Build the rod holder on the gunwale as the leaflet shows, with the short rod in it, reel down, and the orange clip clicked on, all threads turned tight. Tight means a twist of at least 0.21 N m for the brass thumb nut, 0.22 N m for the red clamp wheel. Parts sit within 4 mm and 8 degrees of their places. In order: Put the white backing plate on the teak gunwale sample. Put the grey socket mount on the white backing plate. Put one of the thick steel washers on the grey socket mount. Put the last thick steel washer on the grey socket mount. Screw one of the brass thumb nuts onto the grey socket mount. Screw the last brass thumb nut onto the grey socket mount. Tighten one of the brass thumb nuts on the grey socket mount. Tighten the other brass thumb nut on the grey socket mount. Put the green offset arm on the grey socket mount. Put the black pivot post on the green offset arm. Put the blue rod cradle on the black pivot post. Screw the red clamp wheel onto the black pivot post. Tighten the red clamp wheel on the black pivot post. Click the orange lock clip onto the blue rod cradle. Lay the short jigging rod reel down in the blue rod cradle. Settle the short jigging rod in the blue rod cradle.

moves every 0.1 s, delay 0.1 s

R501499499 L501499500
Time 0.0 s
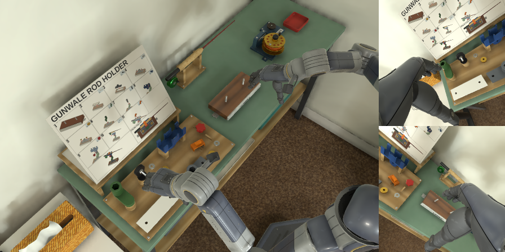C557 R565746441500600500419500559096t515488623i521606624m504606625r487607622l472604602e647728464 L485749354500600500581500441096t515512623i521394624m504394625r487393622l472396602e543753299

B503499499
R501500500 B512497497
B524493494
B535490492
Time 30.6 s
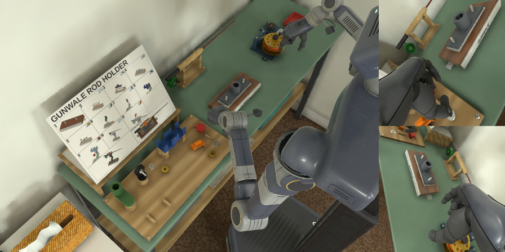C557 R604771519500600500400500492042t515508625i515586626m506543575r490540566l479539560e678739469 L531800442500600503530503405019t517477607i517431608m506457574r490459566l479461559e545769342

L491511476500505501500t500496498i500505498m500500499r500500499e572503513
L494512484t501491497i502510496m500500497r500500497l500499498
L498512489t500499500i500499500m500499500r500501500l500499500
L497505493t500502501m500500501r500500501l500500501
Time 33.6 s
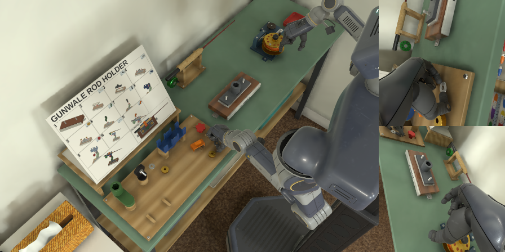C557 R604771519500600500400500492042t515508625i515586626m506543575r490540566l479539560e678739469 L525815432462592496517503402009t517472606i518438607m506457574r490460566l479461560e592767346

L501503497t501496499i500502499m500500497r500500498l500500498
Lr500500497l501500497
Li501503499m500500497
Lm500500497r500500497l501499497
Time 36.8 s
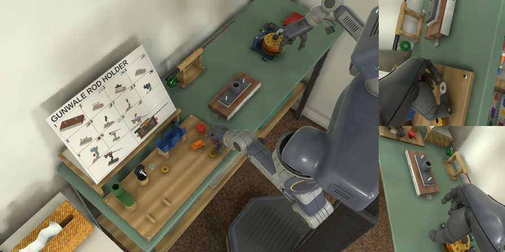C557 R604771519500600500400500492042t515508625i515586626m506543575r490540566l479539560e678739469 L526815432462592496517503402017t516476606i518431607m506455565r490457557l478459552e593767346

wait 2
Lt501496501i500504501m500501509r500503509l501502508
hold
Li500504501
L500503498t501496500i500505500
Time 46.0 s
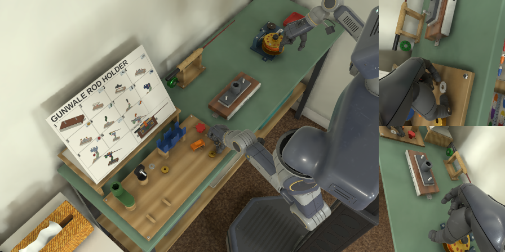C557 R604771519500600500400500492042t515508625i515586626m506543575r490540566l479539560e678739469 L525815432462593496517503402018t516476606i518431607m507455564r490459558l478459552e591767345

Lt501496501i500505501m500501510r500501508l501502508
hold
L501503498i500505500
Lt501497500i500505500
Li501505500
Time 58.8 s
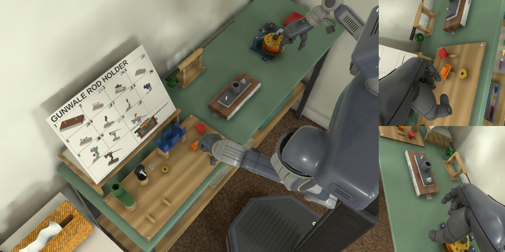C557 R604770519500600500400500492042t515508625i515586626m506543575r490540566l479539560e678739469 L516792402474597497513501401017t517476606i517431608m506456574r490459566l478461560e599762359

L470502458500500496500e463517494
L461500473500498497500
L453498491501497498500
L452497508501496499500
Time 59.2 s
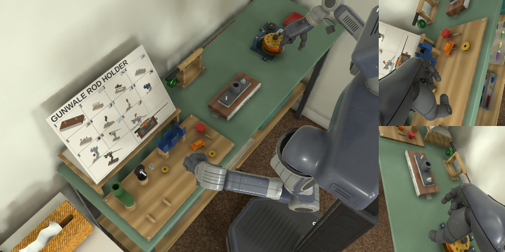C557 R604770519500600500400500492042t515508625i515586626m506543575r490540566l479539560e678739469 L501793388479598498515501401017t517476606i517431608m506456574r490459566l478461560e578770351

L454495519501496500500
L455494525501497501500
L456496527501497501500
L459502526501496501500
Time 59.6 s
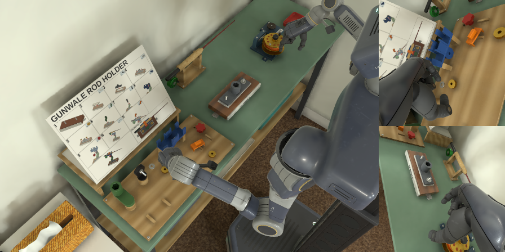C557 R604770519500600500400500492042t515508625i515586626m506543575r490540566l479539560e678739469 L480791396480598497520501402017t517476606i517431608m506456574r490459566l478461560e551770337

L464510523502496501500
L477522515
L489531508
L498530503
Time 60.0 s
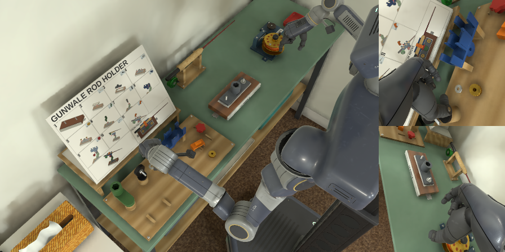C557 R604770519500600500400500492042t515508625i515586626m506543575r490540566l479539560e678739469 L466796404480598497524502403017t517476606i517431608m506456574r490459566l478461560e540767337

L501522500
L501512499
hold
hold
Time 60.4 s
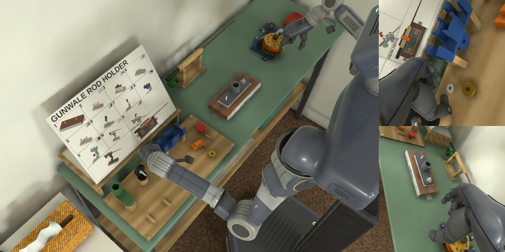C557 R604770519500600500400500492042t515508625i515586626m506543575r490540566l479539560e678739469 L466806405480598498524503403017t517476606i517431608m506456574r490459566l478461560e543768338

hold
L496505502500500501500
L493512504
L494516503
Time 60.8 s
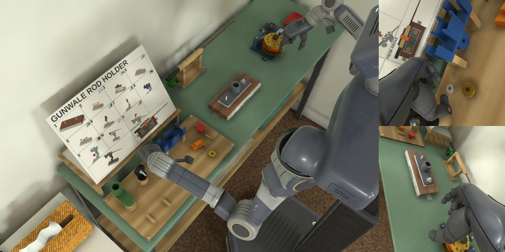C557 R604770519500600500400500492042t515508625i515586626m506543575r490540566l479539560e678739469 L465807405479598498524503403017t517476606i517431608m506456574r490459566l478461560e542767338

L496518502
L498515500
L500510499e498499498
L501505499
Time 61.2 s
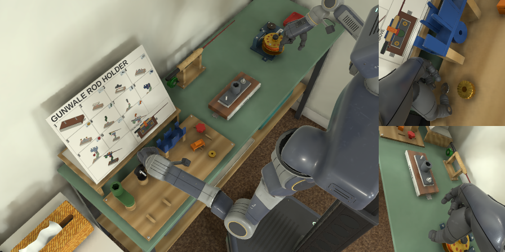C557 R604770519500600500400500492042t515508625i515586626m506543575r490540566l479539560e678739469 L463814406479598498524503403017t517476606i517431608m506456574r490459566l478461560e540767338

hold
hold
hold
Lt501495500i500505500
hold
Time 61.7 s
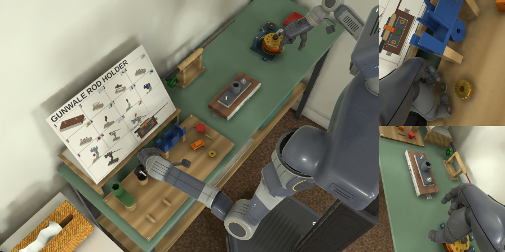C557 R604770519500600500400500492042t515508625i515586626m506543575r490540566l479539560e678739469 L463815406479598498524503403016t517475606i517432607m506456574r490459566l478461560e540767338

hold
Li500505500
hold
Lt500498501i500504501
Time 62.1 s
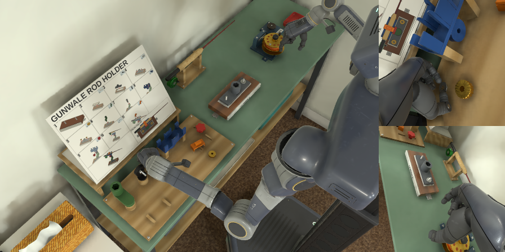C557 R604770519500600500400500492042t515508625i515586626m506543575r490540566l479539560e678739469 L463815406478598498524503403009t517471606i518436607m506457574r490459566l478461560e540767338

Lt500500501i500500501
Lt500499499i500502499m500500499l500500499
Lt500498498i500503498m501500497r500500497l501500497
hold
Lt501497499i501505499m500500497r500500497l501499497
Lt500497499m500500497r500500497l501500497
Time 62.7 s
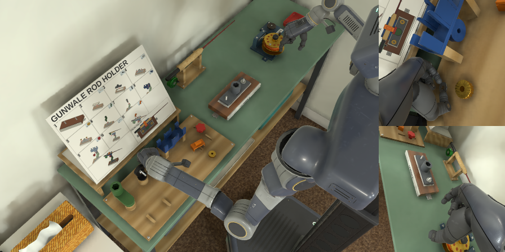C557 R604770519500600500400500492042t515508625i515586626m506543575r490540566l479539560e678739469 L463815406479598498524503403009t517470606i518437607m507457572r490459564l479461558e540767338

Lm500500497l500500498
Lm500500497r500500497l500500498
hold
L500500499500500500500m500500497r500499498l500499498
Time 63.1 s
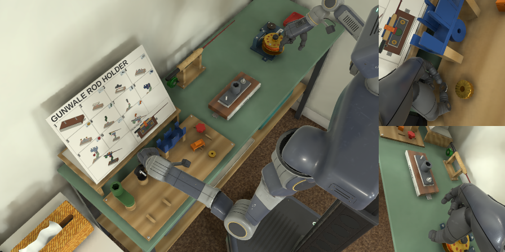C557 R604770519500600500400500492042t515508625i515586626m506543575r490540566l479539560e678739469 L463815407478598498524503403008t518470606i518437608m506457567r490460560l479460554e540767338

hold
hold
Lm500499499r500499499l500499499
L500500499
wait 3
Lt500498499i500503499
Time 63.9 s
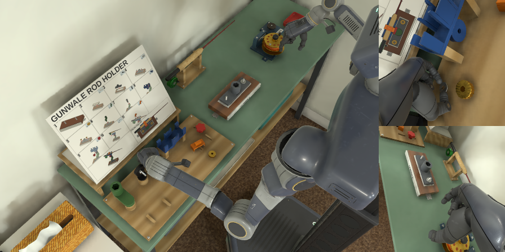C557 R604770519500600500400500492042t515508625i515586626m506543575r490540566l479539560e678739469 L463815407478598498524503403009t518470607i518437608m506456565r490458558l478459552e540767338

Lt500499500i500501500
Lt500501500i500499500
Lt500503500i500497500
Lt500505501i500496500
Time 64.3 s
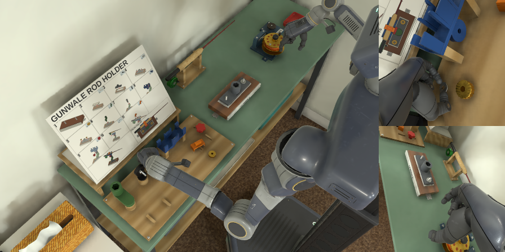C557 R604770519500600500400500492042t515508625i515586626m506543575r490540566l479539560e678739469 L462815407478598498524503403010t518471607i518437608m506456565r490458558l478459552e540767338

Lt499506501i499494500
Lt499505500i499495500m500501505r500501504l500500502
Lm500501507l500500503
L501500499i500499500m500501507l501502505
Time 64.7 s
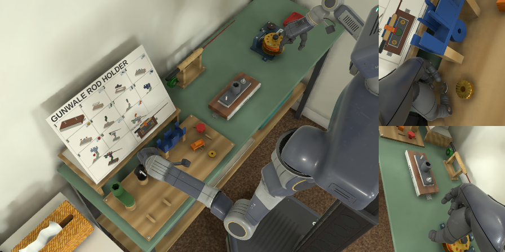C557 R604770519500600500400500492042t515508625i515586626m506543575r490540566l479539560e678739469 L463815407478598498524503403018t517477607i517430608m506457569r490459561l478459554e540767338

L502500499m500500505r500500502l500501503
L502501499t500499499i500502499r500501504l501501504
L502501499t500497499i500503499m500500499r500500502l501500501
Lm500500497r500500499l501500499
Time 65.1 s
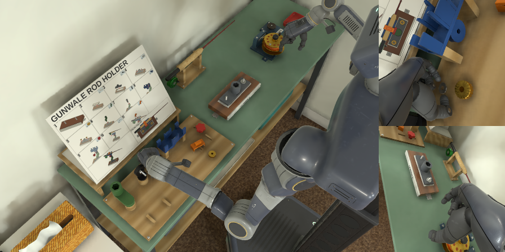C557 R604770519500600500400500492042t515508625i515586626m506543575r490540566l479539560e678739469 L463815407478598498524503403017t516476606i517432607m506457573r490460564l479460558e541767338

hold
Lt501498500m500500497r500500497l500500498
Lr500499498l500500498
Li500501500
Lt500499500i500502500m500499499
Lt500498500i500503500m500499499r500500499
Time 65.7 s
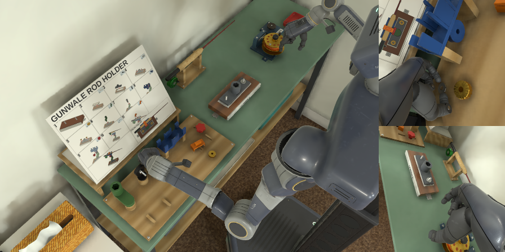C557 R604770519500600500400500492042t515508625i515586626m506543575r490540566l479539560e678739469 L463815407478598498524503403012t517473605i518435607m506456568r490459561l479460555e541767338

Lm500499498l500499499
Lt500498500i500502500
Lt500497500i500502500r499499499
Li500502500m500500499l500500499
Lt501498500r500500499
Lt500499500i500501500
Lt500501500i500500499m500500501r500500501l500500501
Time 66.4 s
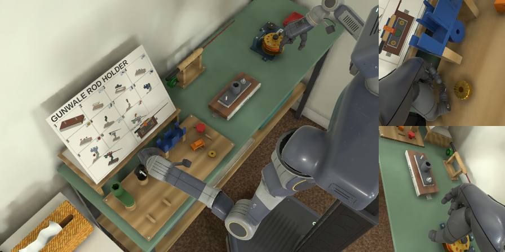C557 R604770519500600500400500492042t515508625i515586626m506543575r490540566l479539560e678739469 L463815407478598498524503403009t517470606i518436607m506456566r490458559l478459554e541767338

Lt500502500i500498500r500500501l500500501
Lt500504500i500497500
hold
hold
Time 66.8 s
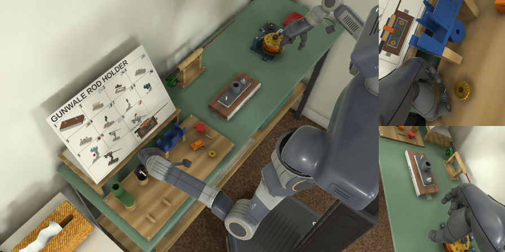C557 R604770519500600500400500492042t515508625i515586626m506543575r490540566l479539560e678739469 L463815407478598498524503403013t517473605i518434607m506456567r490458560l478459554e541767338

Lt499502500i499498500
Lt499502500
L500496499
L500490499
L500483498499500500500t501500500i500499500m500501502r500500502l500500501
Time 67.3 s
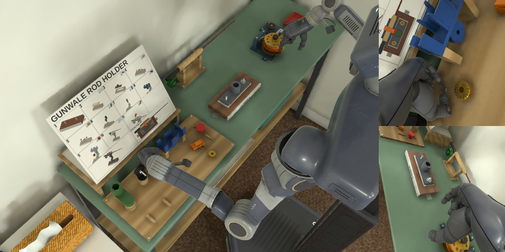C557 R604770519500600500400500492042t515508625i515586626m506543575r490540566l479539560e678739469 L463814407479598498524503403017t516475606i517432607m506456567r490458560l478459554e541767338

L502478498t501500501m500501505r500502503l500500502
L504480497i500499501m500501505r500501505
L506488495500500499500m500500504r500501503l500500502
L505495496r500500502
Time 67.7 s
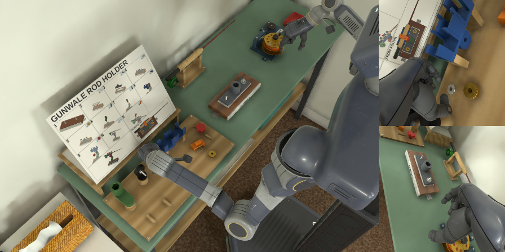C557 R604770519500600500400500492042t515508625i515586626m506543575r490540566l479539560e678739469 L465806405479598497524502403016t517475606i517431608m506457573r490460564l478459557e541767337

Lm500500502r500500501l500500502
Lr500500501l501501502
Lr500500501
hold
hold
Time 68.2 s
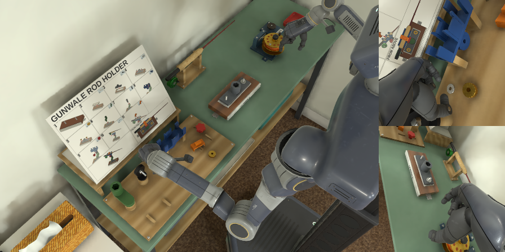C557 R604770519500600500400500492042t515508625i515586626m506543575r490540566l479539560e678739469 L465806405480598497524502403016t517475607i517431608m506457574r490460566l479460559e541767337

hold
L501500499
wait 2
L500501499
L497506501
L494511502
L494516501501500501500
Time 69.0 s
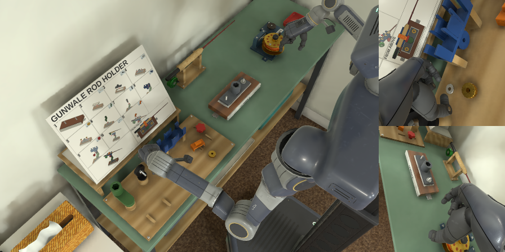C557 R604770519500600500400500492042t515508625i515586626m506543575r490540566l479539560e678739469 L464808406480598497524502403016t517475607i517431608m506457574r490460566l479460559e541767337

L496518501
L499515500
L500510499
L500505499
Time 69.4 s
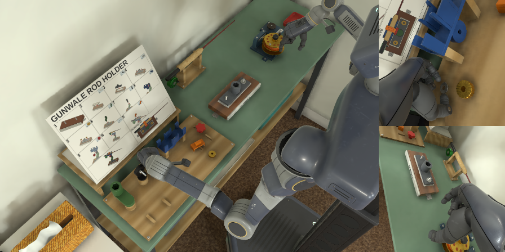C557 R604770519500600500400500492042t515508625i515586626m506543575r490540566l479539560e678739469 L463815406479598498524503403016t517475606i517431608m506457574r490460566l479460559e540767338

hold
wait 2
Lt500495500i500505500
hold
hold
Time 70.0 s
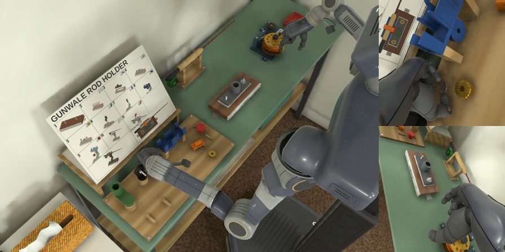C557 R604770519500600500400500492042t515508625i515586626m506543575r490540566l479539560e678739469 L463815406479598498524503403013t517474606i517433607m506457574r490460566l479460559e540767338

Li501505500
Lt501498500
Li501504500
Lt501500500i500501500m500500499
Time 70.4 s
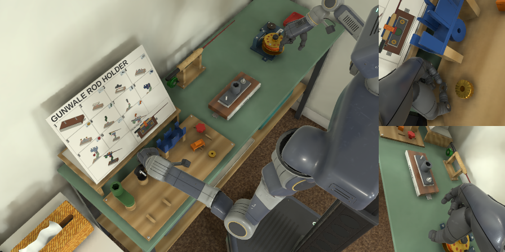C557 R604770519500600500400500492042t515508625i515586626m506543575r490540566l479539560e678739469 L463815407478598498524503403009t517471606i518437608m506457574r490460566l479460559e540767338

Lt500498499i500503499m500500497r500500497l500500498
hold
Lt500496499i500505499m500500497r500500497l501500497
Lm500500497r500500497
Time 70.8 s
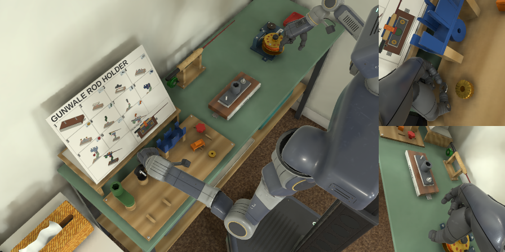C557 R604770519500600500400500492042t515508625i515586626m506543575r490540566l479539560e678739469 L463815406478598498524503403008t517470606i518437608m506457572r490460563l478460557e540767338

Li501505498m500500497r500500497l501499498
Lm500500497r500500497l500500498
L501500498
L501496498m500500497r500499498l500500498
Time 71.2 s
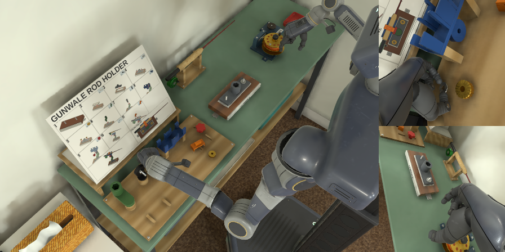C557 R604770519500600500400500492042t515508625i515586626m506543575r490540566l479539560e678739469 L463815406479598498524503403008t517470607i518437608m506457568r490460560l479460554e540767338

L501491499
L500486499500499500500
L501478499m500499498r499499499l500499499
L502467501500499500500
